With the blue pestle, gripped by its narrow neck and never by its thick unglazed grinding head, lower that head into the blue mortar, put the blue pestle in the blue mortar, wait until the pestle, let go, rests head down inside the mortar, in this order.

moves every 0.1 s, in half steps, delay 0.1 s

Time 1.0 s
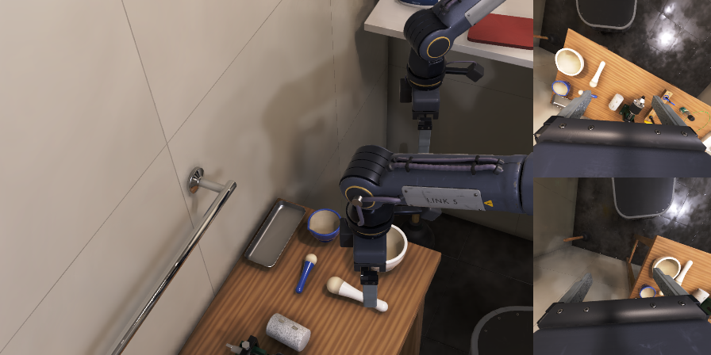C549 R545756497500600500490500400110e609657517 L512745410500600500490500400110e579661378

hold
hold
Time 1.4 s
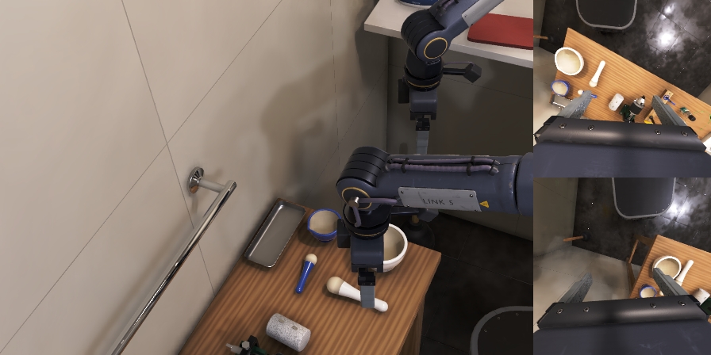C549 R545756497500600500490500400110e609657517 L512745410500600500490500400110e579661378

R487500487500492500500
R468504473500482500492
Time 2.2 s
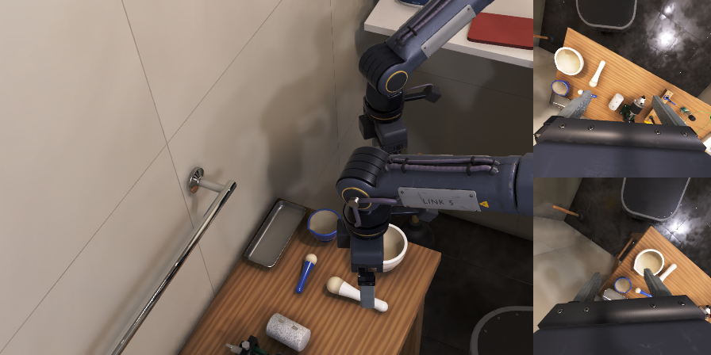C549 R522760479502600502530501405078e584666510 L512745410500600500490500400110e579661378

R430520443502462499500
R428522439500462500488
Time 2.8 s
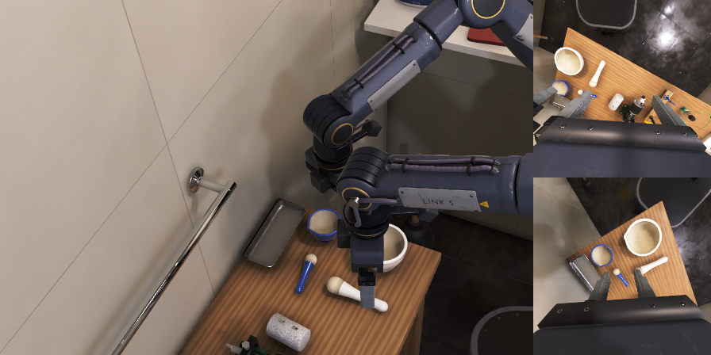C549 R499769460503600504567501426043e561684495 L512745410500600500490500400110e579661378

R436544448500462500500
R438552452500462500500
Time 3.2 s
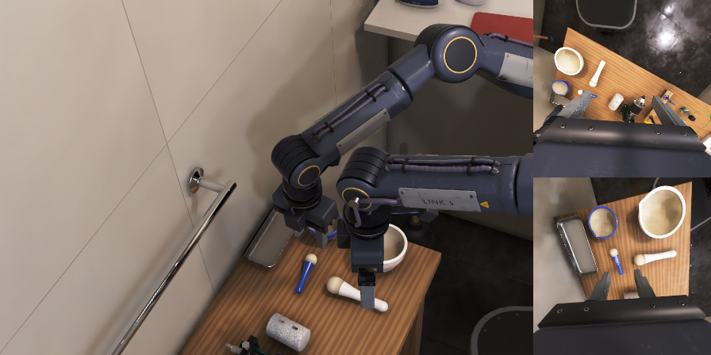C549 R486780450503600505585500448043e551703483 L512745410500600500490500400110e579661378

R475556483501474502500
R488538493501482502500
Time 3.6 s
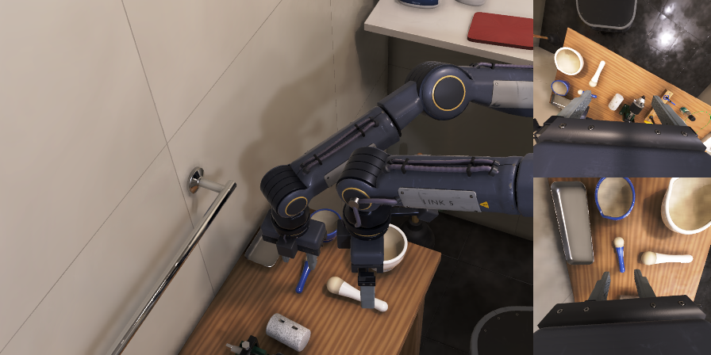C549 R482790447503600506592500461043e548713478 L512745410500600500490500400110e579661378

hold
hold
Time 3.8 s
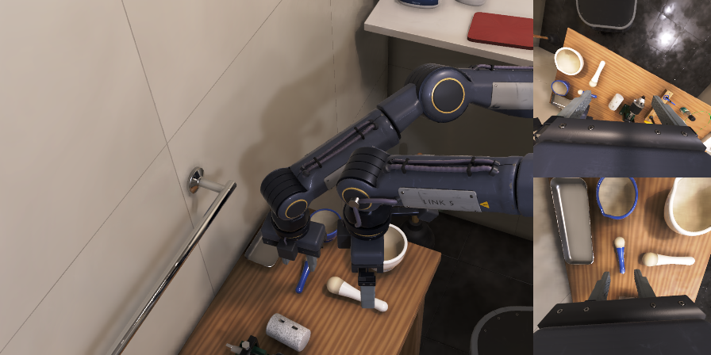C549 R482791447503600506593499463043e548713478 L512745410500600500490500400110e579661378

hold
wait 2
R504498502
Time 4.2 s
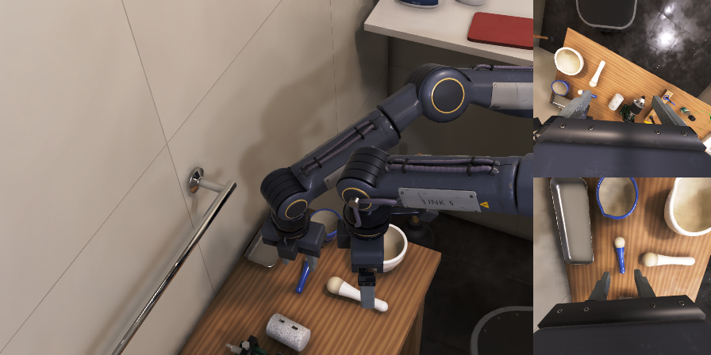C549 R482791447503600506593500462043e548713478 L512745410500600500490500400110e579661378

hold
R504498502
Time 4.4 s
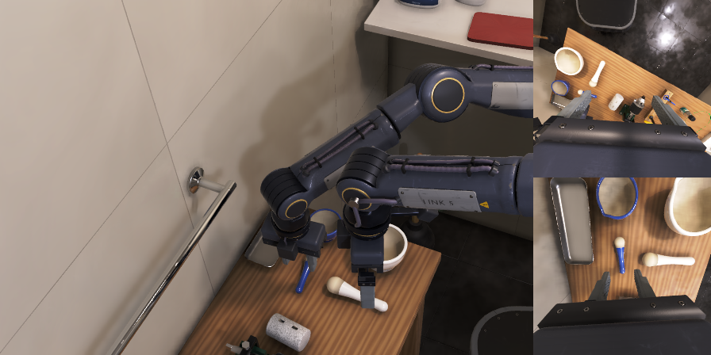C549 R482790447503600506593500462043e548713478 L512745410500600500490500400110e579661378

hold
hold
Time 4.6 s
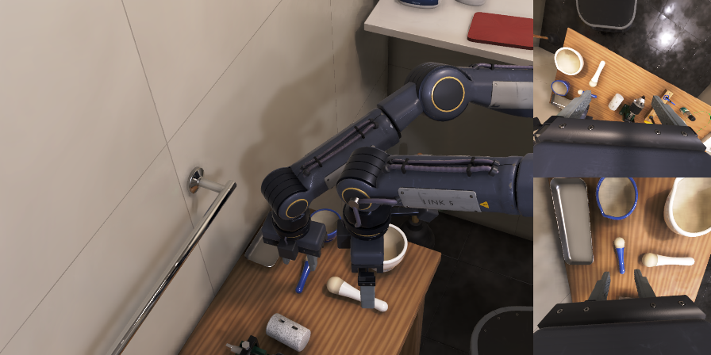C549 R482790447503600506593500462043e548712479 L512745410500600500490500400110e579661378

R501516502
R501536502
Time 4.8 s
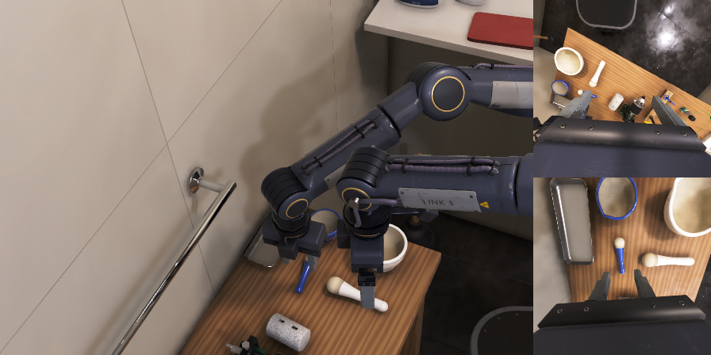C549 R482792447503600506593500462043e548713478 L512745410500600500490500400110e579661378

R502556503499502503500
R502566506
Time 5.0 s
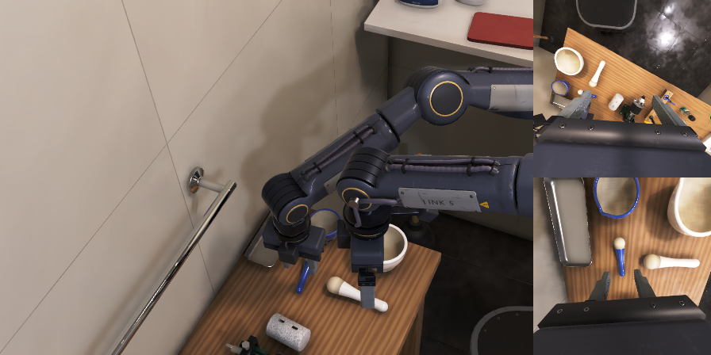C549 R482797447502600506592500462043e547716478 L512745410500600500490500400110e579661378

R502560506
R502542503
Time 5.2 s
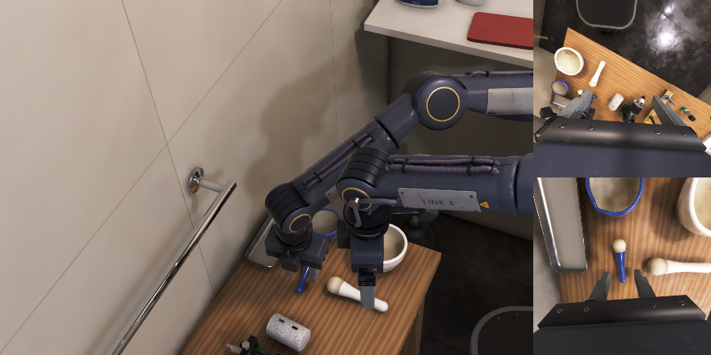C549 R482805448502600506592500462043e547720478 L512745410500600500490500400110e579661378

R503526501
R503518501
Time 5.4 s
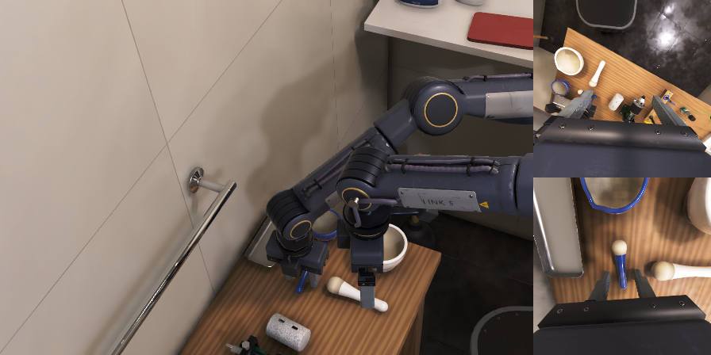C549 R482808448502600506592500462043e546721478 L512745410500600500490500400110e579661378

hold
hold
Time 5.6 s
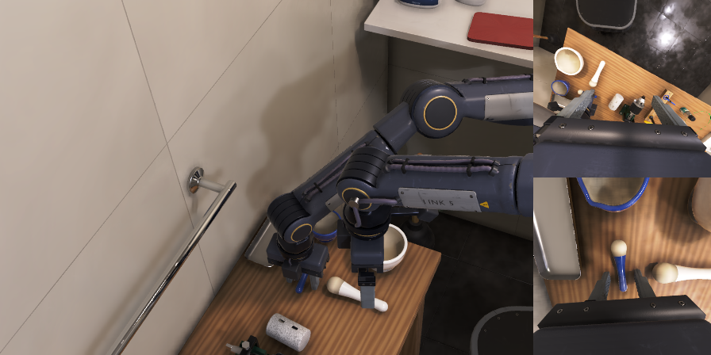C549 R482809448502600506592501462043e546722478 L512745410500600500490500400110e579661378

hold
R503498501500500500460
R503498501500500500460
R503498501500500500460
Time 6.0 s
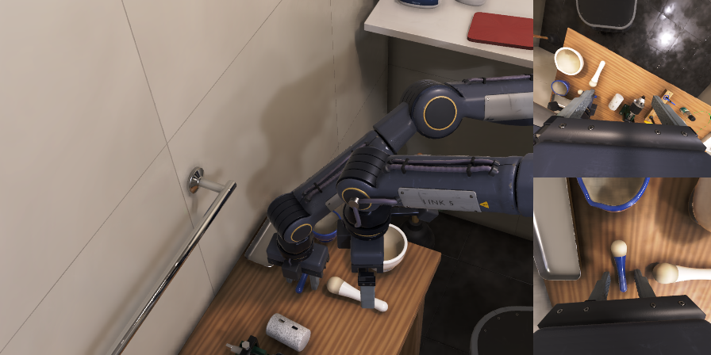C549 R482809448502600506592501462043e546722478 L512745410500600500490500400110e579661378

hold
R503498501500500500468
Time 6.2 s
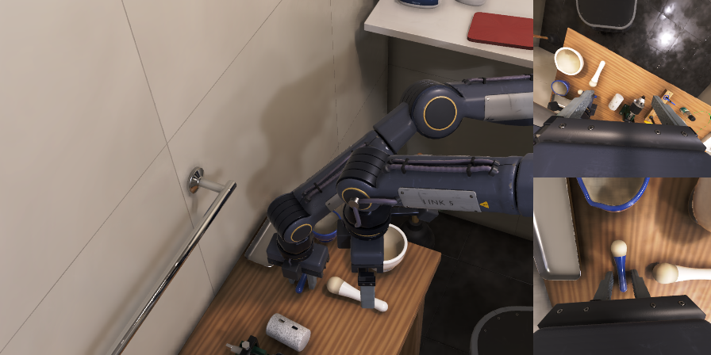C549 R482809448502600506592501462018e546722478 L512745410500600500490500400110e579661378

hold
hold
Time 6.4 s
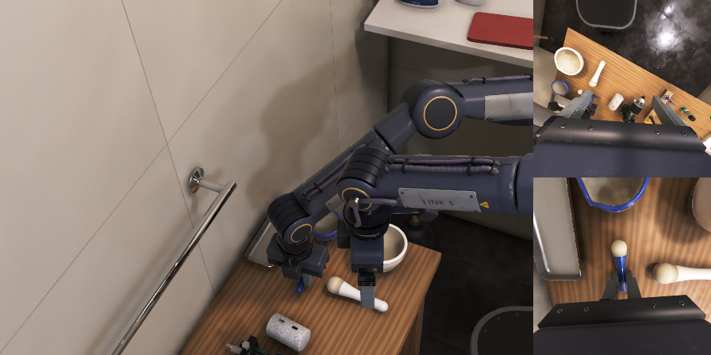C549 R482809448502600506592500462013e546722478 L512745410500600500490500400110e579661378

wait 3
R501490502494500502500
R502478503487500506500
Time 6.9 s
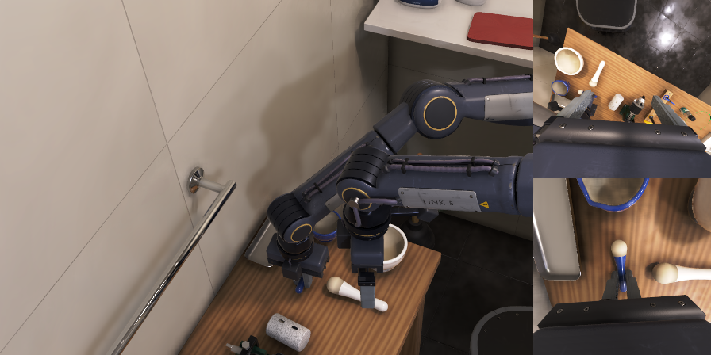C549 R482809448502600506592500462013e546722478 L512745410500600500490500400110e579661378

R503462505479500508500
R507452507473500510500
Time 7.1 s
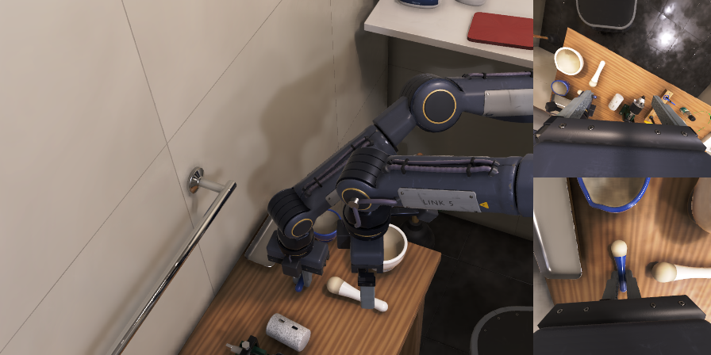C549 R482807448500600501592500462013e547719481 L512745410500600500490500400110e579661378

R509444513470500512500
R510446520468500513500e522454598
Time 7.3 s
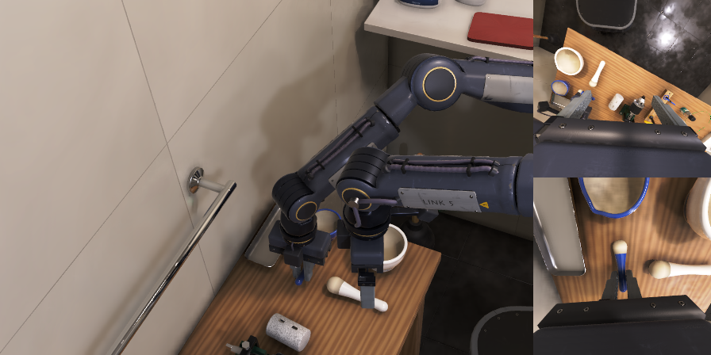C549 R483801449495599489592500462014e549709493 L512745410500600500490500400110e579661378

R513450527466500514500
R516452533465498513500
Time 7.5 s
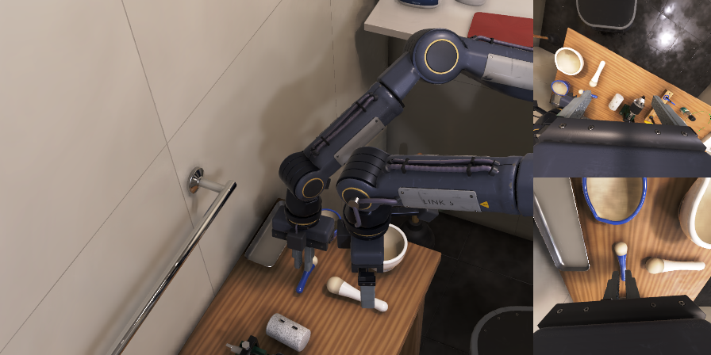C549 R484795452490597478592501462000e552705505 L512745410500600500490500400110e579661378

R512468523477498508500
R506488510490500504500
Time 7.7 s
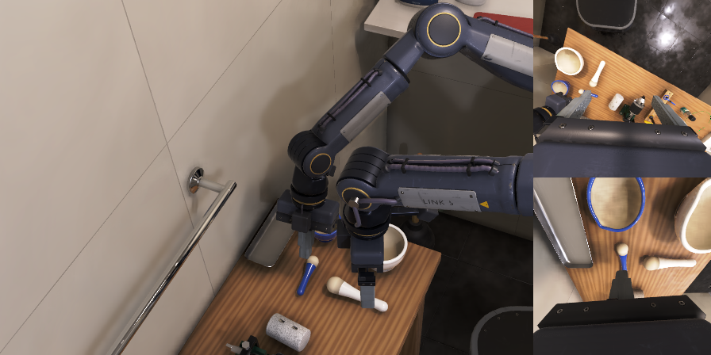C549 R485791455486593466593500462000e555703513 L512745410500600500490500400110e579661378

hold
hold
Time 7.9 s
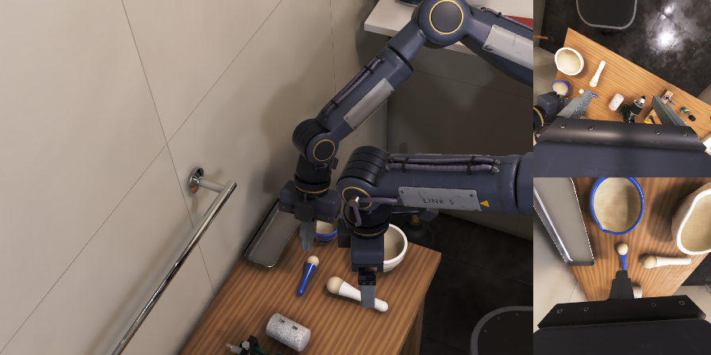C549 R485790455485592465593500462000e555702514 L512745410500600500490500400110e579661378

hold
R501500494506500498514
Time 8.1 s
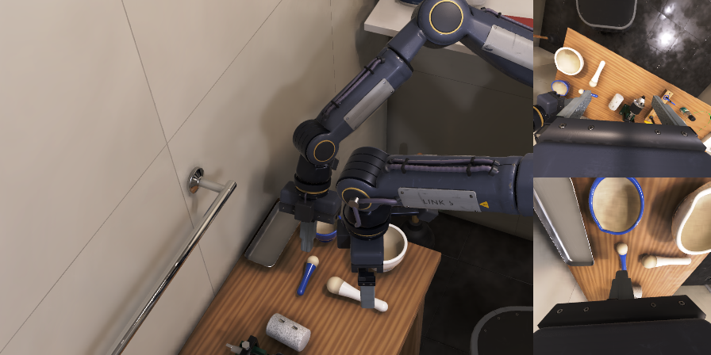C549 R485790455485592465593500462000e555702514 L512745410500600500490500400110e579661378

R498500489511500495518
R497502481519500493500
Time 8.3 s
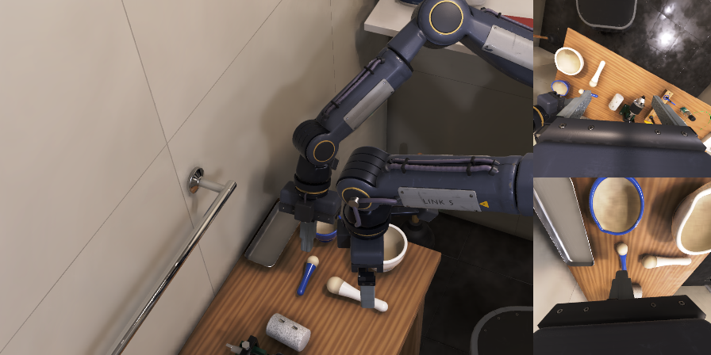C549 R485790455486593467592501462000e554702510 L512745410500600500490500400110e579661378

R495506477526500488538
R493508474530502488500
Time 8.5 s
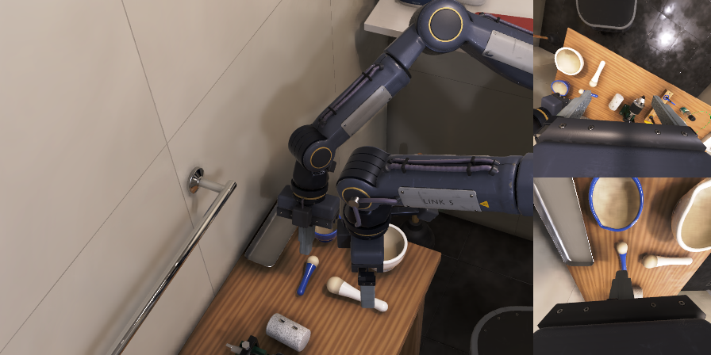C549 R485791453489596474593500462000e552703503 L512745410500600500490500400110e579661378

R494510473532502487540
R495512477530500488540
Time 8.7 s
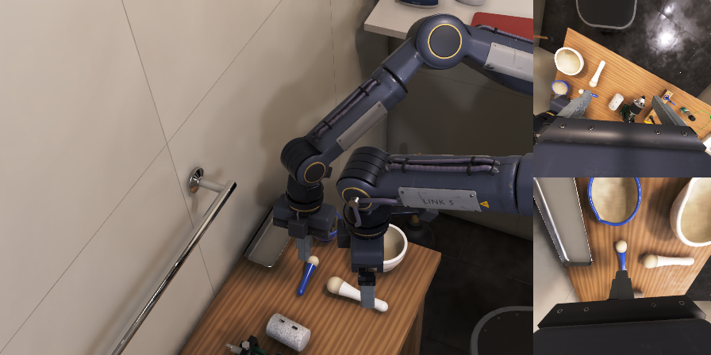C549 R484792450494599486592500461000e550706493 L512745410500600500490500400110e579661378

R497512481529500489537
R499512487522502493500
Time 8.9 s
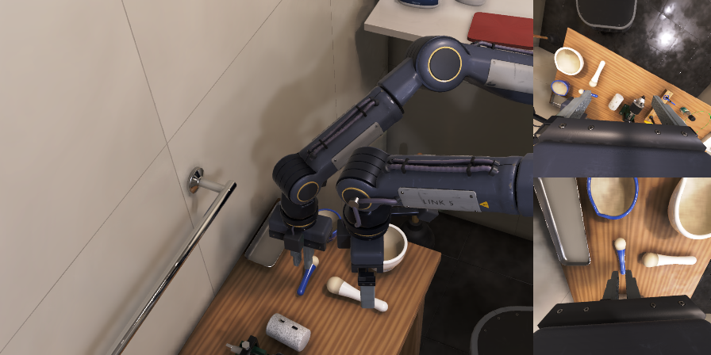C549 R483794447499600496592500462026e548711484 L512745410500600500490500400110e579661378

R500508493514500496500
R501504502506500498500
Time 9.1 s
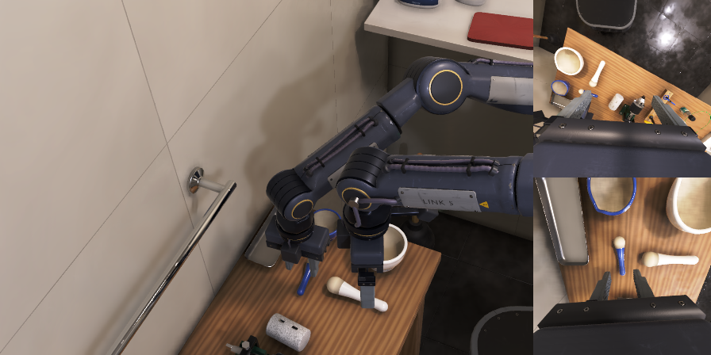C549 R483795446501600504592500461042e548714479 L512745410500600500490500400110e579661378

R504502502502500499500
R503502501
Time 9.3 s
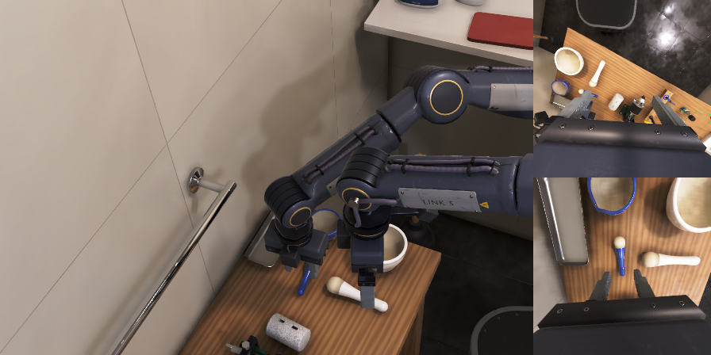C549 R482795446502600506592500461042e548714478 L512745410500600500490500400110e579661378

R503500501500500500500
hold
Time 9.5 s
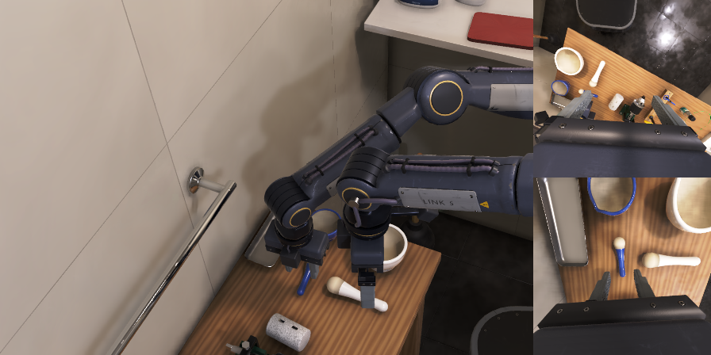C549 R483796446502600506592500461042e548715478 L512745410500600500490500400110e579661378

hold
R501512502
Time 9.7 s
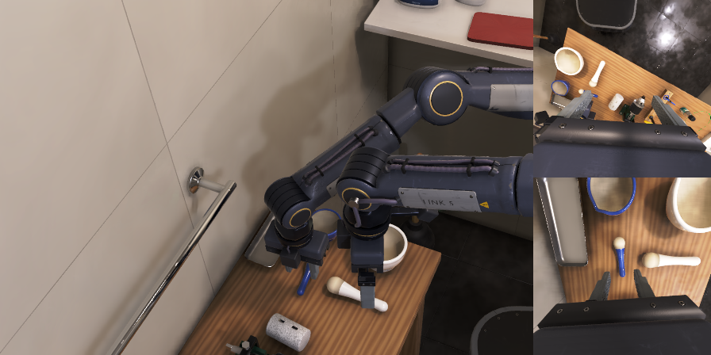C549 R483796446502600506592500461042e548715478 L512745410500600500490500400110e579661378

R501528502
R502542503
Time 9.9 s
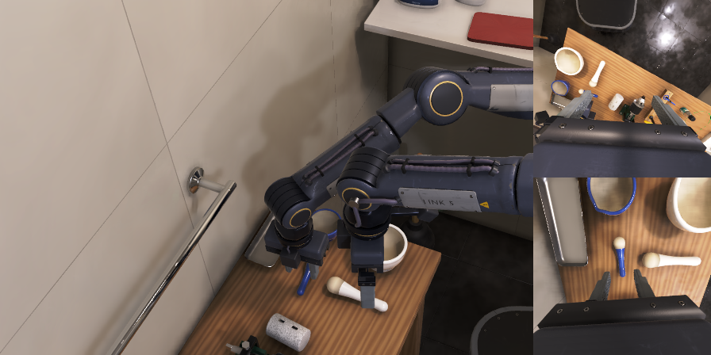C549 R483798446502600506592500461042e547716478 L512745410500600500490500400110e579661378

R502546506
R503542505
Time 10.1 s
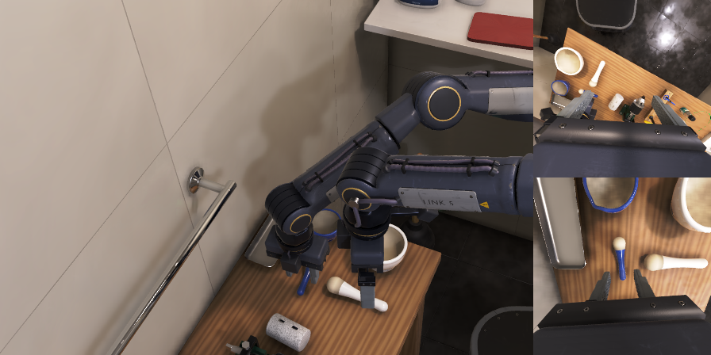C549 R483802446503600506592500461042e547719478 L512745410500600500490500400110e579661378

R502532503
R504520502
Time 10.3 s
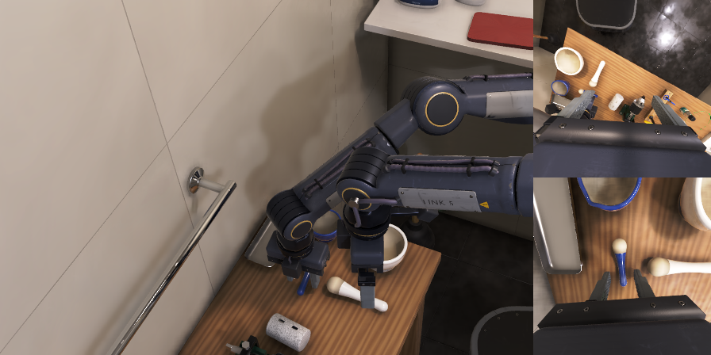C549 R483807447503600506592500461042e547722478 L512745410500600500490500400110e579661378

R501510502
R503504501
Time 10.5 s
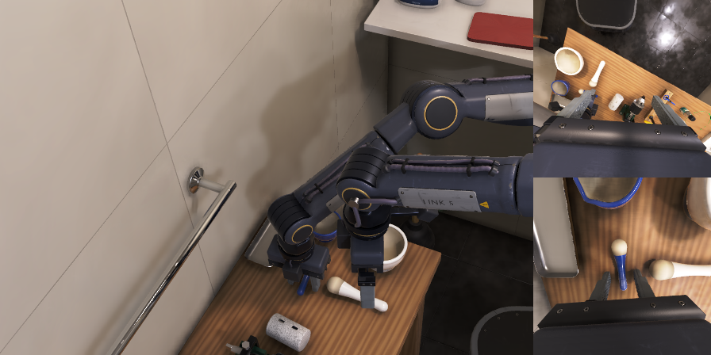C549 R483809447502600506592500461042e546722478 L512745410500600500490500400110e579661378

hold
hold
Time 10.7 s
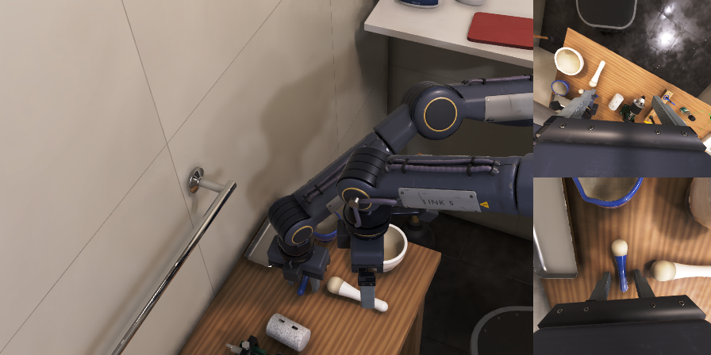C549 R483809447502600506592500461041e546722478 L512745410500600500490500400110e579661378

R503500501502500499460
hold
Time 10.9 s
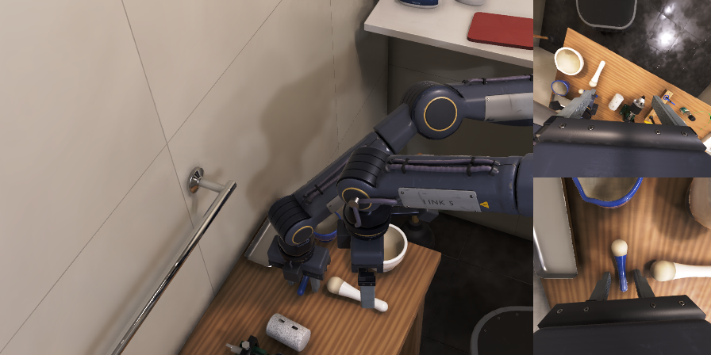C549 R483809447502600506592500461042e546723477 L512745410500600500490500400110e579661378

hold
hold
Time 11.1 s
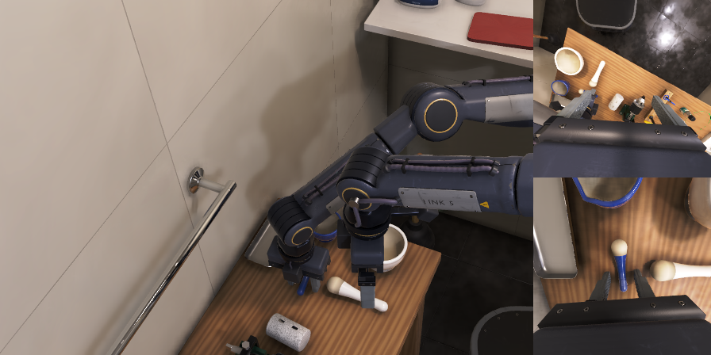C549 R483809447503600506592500461042e546723477 L512745410500600500490500400110e579661378

hold
hold
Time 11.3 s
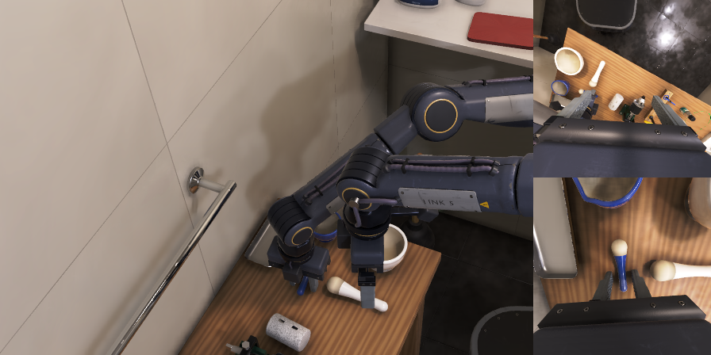C549 R483809447503600506592500461020e546723477 L512745410500600500490500400110e579661378

hold
hold
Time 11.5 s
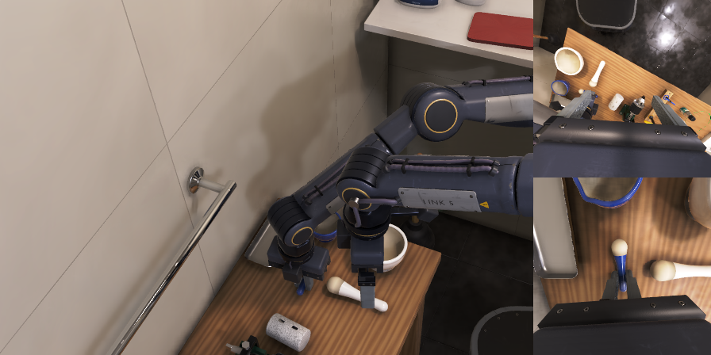C549 R482809447503600506592500461013e546723477 L512745410500600500490500400110e579661378

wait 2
R503490501495500503500
R504478502487500506500
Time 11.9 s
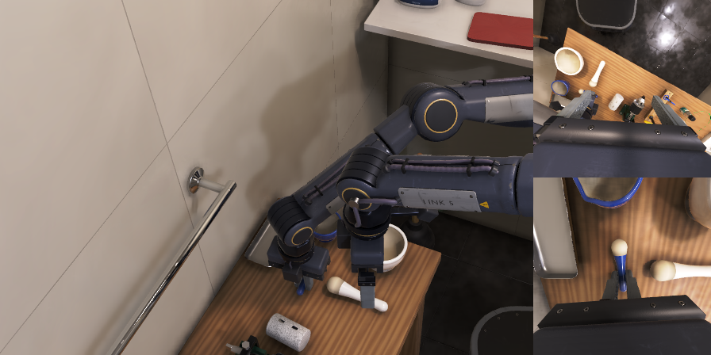C549 R483809447502600506592500461013e546722478 L512745410500600500490500400110e579661378

R503462505479500508500
R505452508473500510500
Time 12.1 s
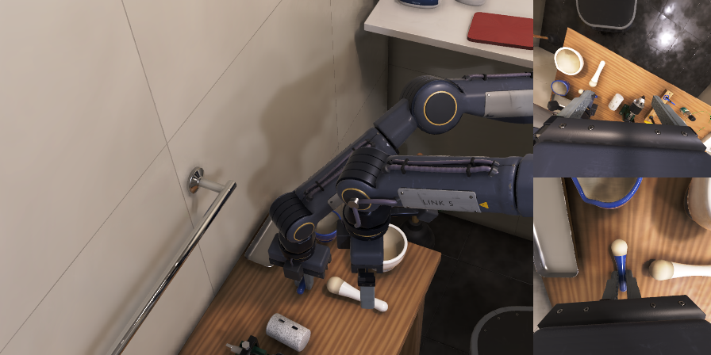C549 R483806447500600500592500461013e547716484 L512745410500600500490500400110e579661378

R508444516470500512500
R510444522468500513500
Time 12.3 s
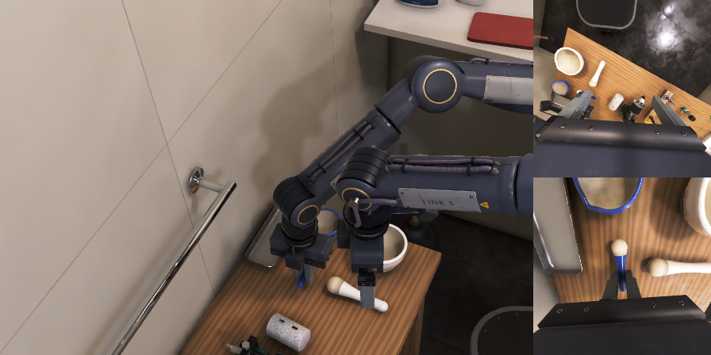C549 R483801448495599490592500461013e549709493 L512745410500600500490500400110e579661378

R513448527466500514500
R516452533466500514500
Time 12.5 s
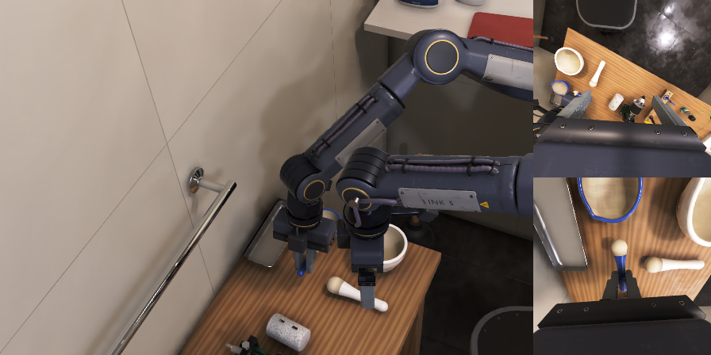C549 R484795451490597478592500461013e552704503 L512745410500600500490500400110e579661378

R516458537468500513500
R516464540468500513500
